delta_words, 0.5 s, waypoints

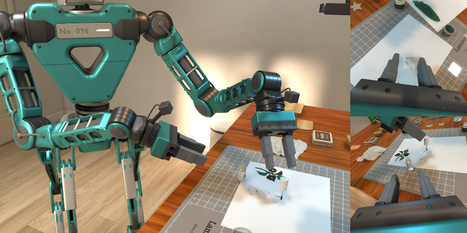R 65 371 694, 91 41 2, 0 5 -100, 43. L 250 365 643, 7 74 -67, -99 0 -10, 42. Camera 452, 0 36 93, 100 -1 0

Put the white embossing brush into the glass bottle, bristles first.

R right 43 down 27 away 2 tipnear 3 tipleft 3 L right 1 down 1 near 2 tipaway 0
